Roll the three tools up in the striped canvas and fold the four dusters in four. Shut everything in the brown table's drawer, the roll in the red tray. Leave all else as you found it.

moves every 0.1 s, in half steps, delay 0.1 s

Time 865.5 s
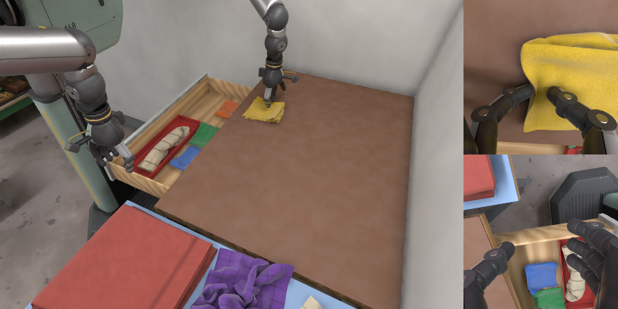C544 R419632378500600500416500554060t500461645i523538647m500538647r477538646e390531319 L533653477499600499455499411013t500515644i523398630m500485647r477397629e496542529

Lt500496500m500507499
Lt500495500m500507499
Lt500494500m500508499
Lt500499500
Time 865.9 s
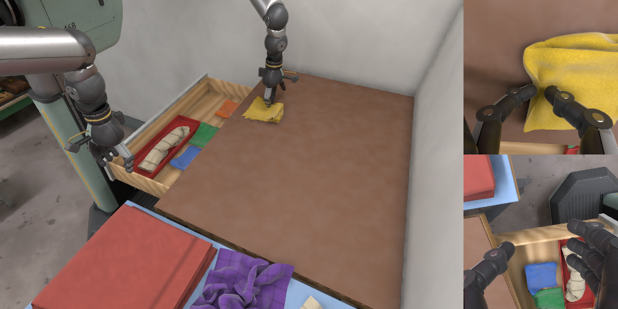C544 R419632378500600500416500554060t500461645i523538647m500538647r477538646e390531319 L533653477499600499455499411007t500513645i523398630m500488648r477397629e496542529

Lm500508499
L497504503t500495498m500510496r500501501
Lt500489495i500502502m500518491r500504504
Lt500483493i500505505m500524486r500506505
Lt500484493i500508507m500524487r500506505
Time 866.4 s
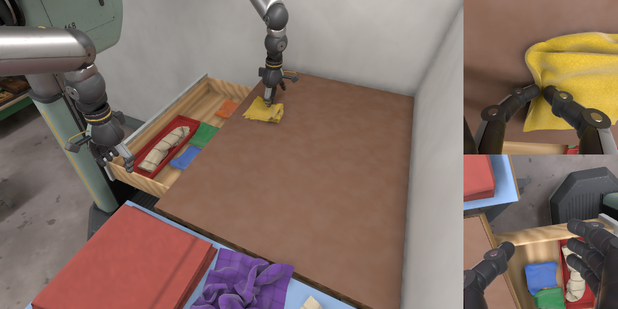C544 R419632378500600500416500554060t500461645i523538647m500538647r477538646e390531319 L533653477499600499455499411000t500511645i523399630m500493648r477398630e496542529

Li500507506r500506505
Li500506505r500506505
Li500506504r500507505
L496502501r500507505
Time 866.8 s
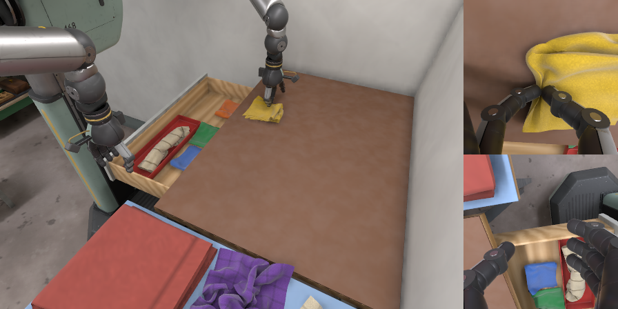C544 R419632378500600500416500554060t500461645i523538647m500538647r477538646e390531319 L533653477499600499455499411000t500510645i523406637m500493647r477405635e496542529

L496498501r500504503
L496492499i500504502r500504503
L496484499i500505503r500502501
L497478497i500505503r500501500
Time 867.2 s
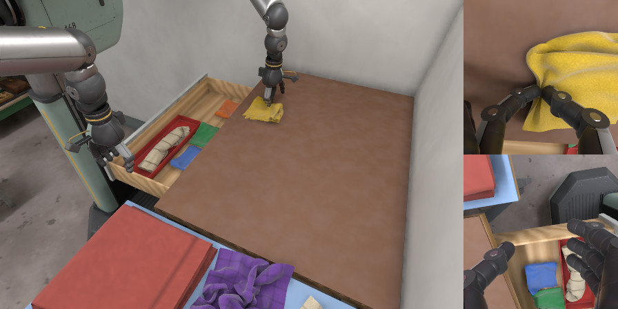C544 R419632378500600500416500554060t500461645i523538647m500538647r477538646e390531319 L533653477499600499455499411000t500510645i523412640m500493647r477411640e496541529

L497476497499498498500i500505503
L495476497
L496480499i500502501
L498486499
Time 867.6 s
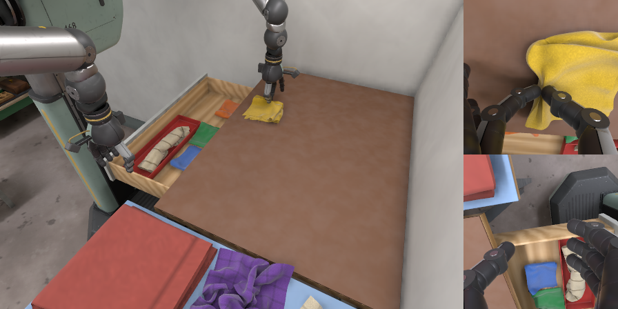C544 R419632378500600500416500554060t500461645i523538647m500538647r477538646e390530319 L532648476500600499456499410000t500510645i523417643m500493647r477416643e496539530

L498492499
Li500501500
L498498501
Li500501500
Li500502501
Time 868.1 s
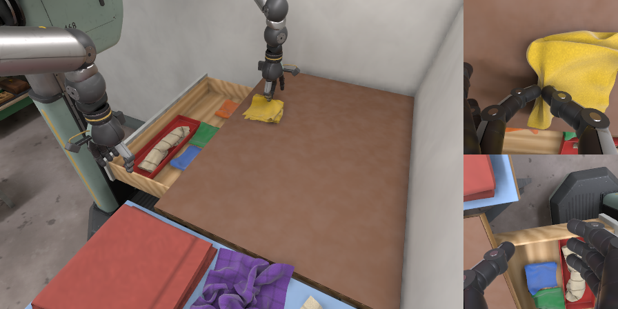C544 R419632378500600500416500554060t500461645i523538647m500538647r477538646e390530319 L532646476500600499456499410000t500510645i523419644m500493647r477417643e496538530

Li500503501
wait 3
L495490497502500499500
L494480493
L493468489502502499500
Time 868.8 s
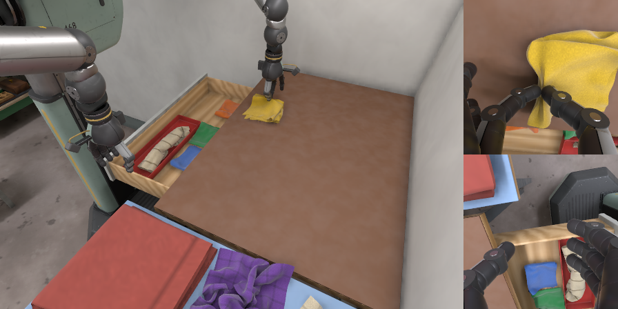C544 R419632378500600500416500554060t500461645i523538647m500538647r477538646e390531319 L532645476500600500456500410000t500510645i523423645m500493647r477417643e496538530

L491460490502502499500
L491456490501502498500
L490456494
L493456496502502499500
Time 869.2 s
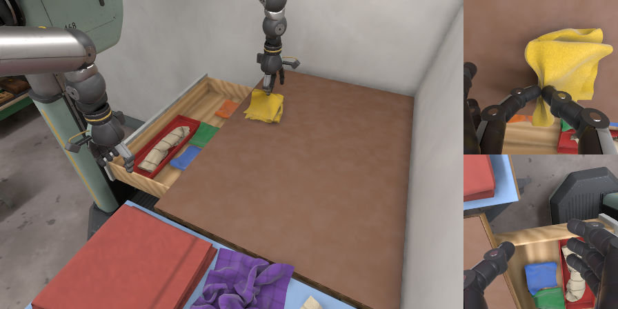C544 R419632378500600500416500554060t500461645i523538647m500538647r477538646e390531319 L531637473501600501455501411000t500510645i523423645m500493647r477417643e495535530

L494458500
L496456499
L496456499
L495454503
